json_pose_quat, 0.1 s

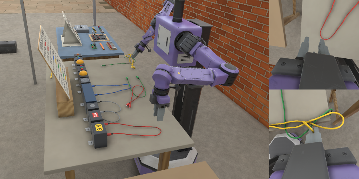R 166 -538 822, 60 1 -80, 2 -100 0, 3. L 358 549 948, 0 0 -100, 2 -100 0, 30. Base. Camera 744 1380 1569, -27 -84 -47, -96 28 5
{"right": {"position": [0.166, -0.538, 0.822], "rotation": [0.003, -0.949, -0.011, -0.314], "gripper": 0.003}, "left": {"position": [0.358, 0.549, 0.948], "rotation": [0.002, -1.000, -0.012, -0.002], "gripper": 0.030}, "base": [0.000, 0.000, 0.000]}

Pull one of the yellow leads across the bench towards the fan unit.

{"right": {"position": [0.177, -0.537, 0.846], "rotation": [0.004, -0.970, -0.011, -0.243], "gripper": 0.000}, "left": {"rotation": [0.002, -1.000, -0.012, -0.001]}}
